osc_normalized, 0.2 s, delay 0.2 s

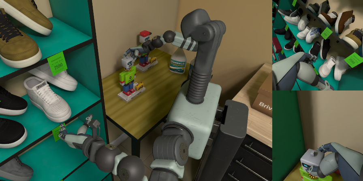R 496 -321 266, 25 72 -65, 95 -32 1, 41, tips 13 12 104, 19 66 105, 5 66 105, -9 36 47. L 375 303 436, 55 -82 -12, -77 -56 30, 81, tips 13 10 103, 18 -89 104, 3 -89 105, -11 -90 102. Base. Camera 8 647 986, 31 -68 -66, -91 -42 1

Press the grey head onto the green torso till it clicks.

[0.001, 0.003, -0.029, 0.000, 0.000, 0.000, 0.34, 0.000, 0.000, 0.000, 0.000, 0.000, 0.000, 0.000, 0.000, 0.000, 0.000, 0.000, 0.000, 0.000, 0.000, 0.000, 0.000, 0.000, 0.000, -1.00, 0.000, 0.000, 0.000, 0.000, 0.000, 0.000, 0.000, 0.000, 0.000, 0.000, 0.000, 0.000, 0.000, 0.000, 0.000]
